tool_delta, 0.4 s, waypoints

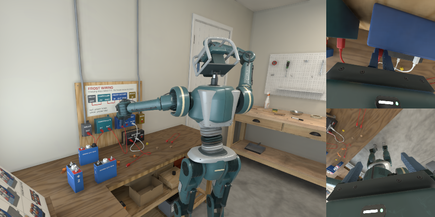R 326 15 1361, 0 100 0, 97 0 26, 110. L -329 465 1367, -22 95 23, 73 1 68, 13. Base. Camera 654, 1 22 97, 100 -3 0

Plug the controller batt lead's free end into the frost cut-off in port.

R503499501500500500500 L498500501500503499487 B501500500
